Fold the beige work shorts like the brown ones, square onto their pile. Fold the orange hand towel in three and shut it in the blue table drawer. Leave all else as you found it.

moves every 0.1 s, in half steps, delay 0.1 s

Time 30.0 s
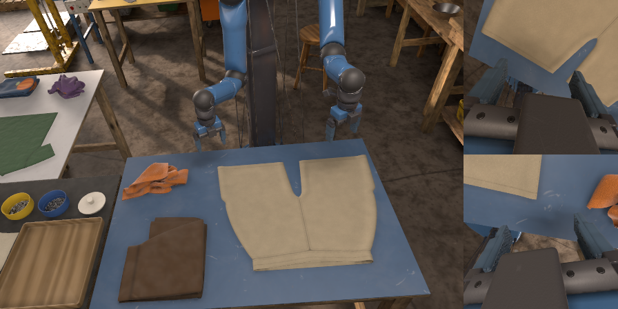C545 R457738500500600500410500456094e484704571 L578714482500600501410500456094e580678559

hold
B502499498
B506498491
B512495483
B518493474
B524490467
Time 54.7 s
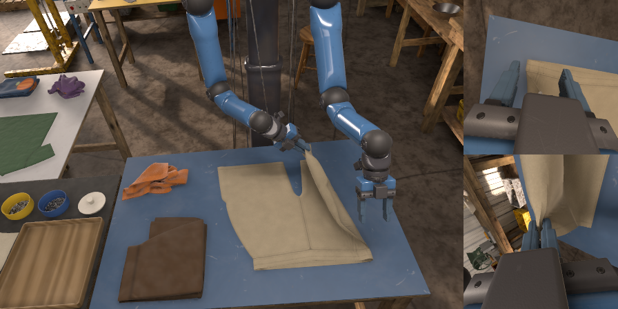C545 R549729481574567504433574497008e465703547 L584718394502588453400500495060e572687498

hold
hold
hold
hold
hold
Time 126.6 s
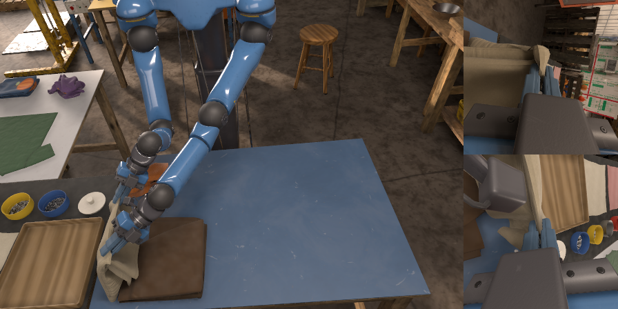C545 R386718420443570456424435496007e408722511 L388718373427542446452412497009e467677475

R527514504 L527514504501502498500
R527514504501500496500 L526514501501502498500
R525516502502500494500 L523518501
R525516502500502493500 L523516501499500497500
R525516502500500493500 L525518502
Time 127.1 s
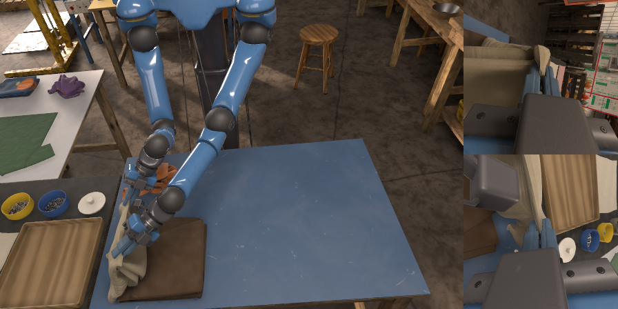C545 R393722421446573458421439496007e410722512 L395723374427544448450413497009e472685476

R525518502502500494500 L525518502501500498500
R527518504502500494500 L525518502501500498500
R527518504501500491500 L526520501501502496500
R527520504501502491500 L526520501
R525518502502502494500 L526520501
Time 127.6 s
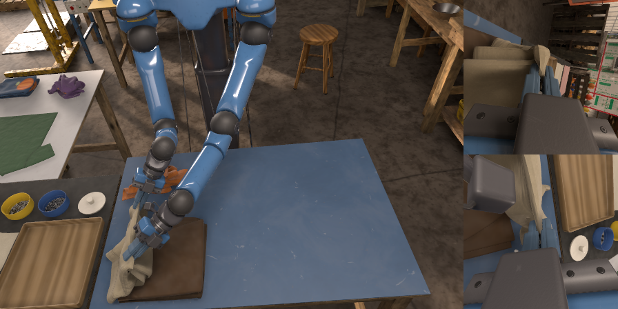C545 R400728421451577459417445496007e412722513 L403728374427546449448415497009e476691477

R516510501 L516512501
hold
hold
hold
hold
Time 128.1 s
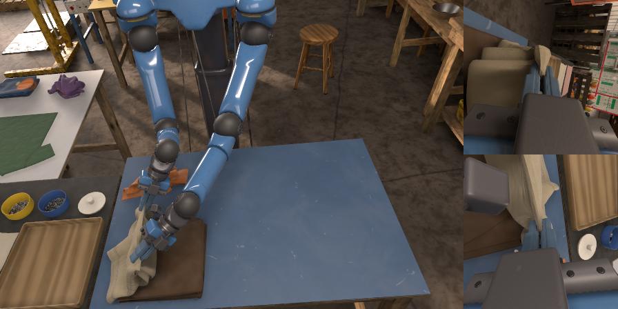C545 R403730421452578460416446496007e412722513 L405731374428546449447415497009e478692478

hold
hold
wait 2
R511506502501500496500 L509506501501500498500
R519512504500500493500 L519512501
R522512503502500494500 L523514501
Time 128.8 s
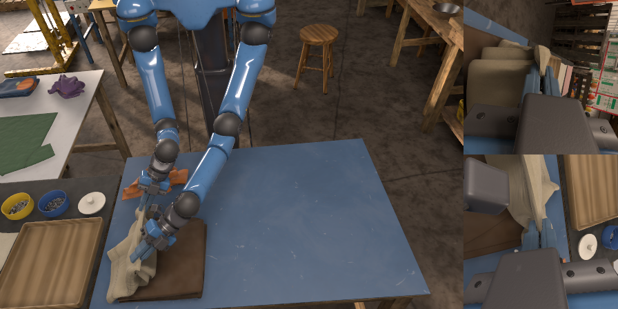C545 R404731421453579460415448496007e412722513 L406731374428547449447415497009e478693478

R523512501502500494500 L523512501499500497500
R523512501502502494500 L522512500
R522514503502502494500 L522512500
R522514503502500494500 L523514501501502498500
R522514503502500494500 L523514501
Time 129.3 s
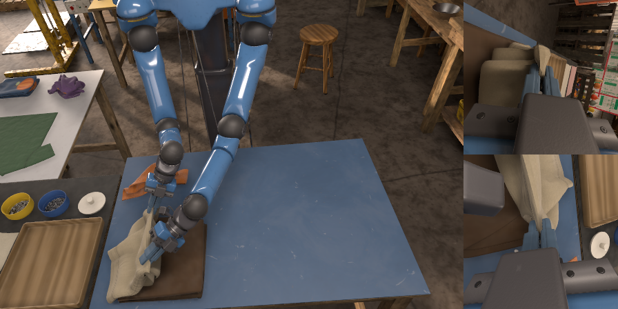C545 R410735421458582462412453496007e414722513 L412735375428548450446416497009e481696479

R521512502502500494500 L522512500
R522512503501500491500 L522512500499500497500
R522514503501500491500 L522512500
R522514503502502494500 L523514501
R523512501502502494500 L523514501501500498500
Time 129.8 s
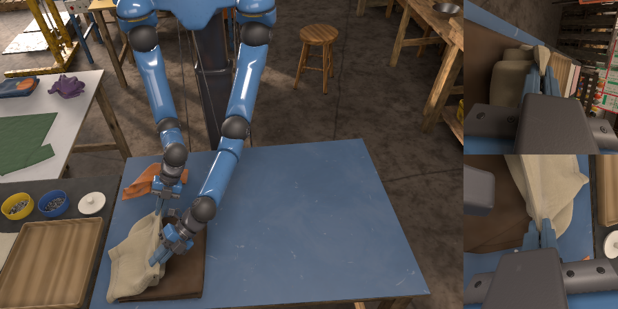C545 R416739422463585463409459495007e415721513 L419739375429550451444417497009e485698480

R523512501502500494500 L522512500
R522514503502500494500 L522512500
R522512503502500494500 L523514501
R522512503502500494500 L522512500
R523512501502500494500 L521512502
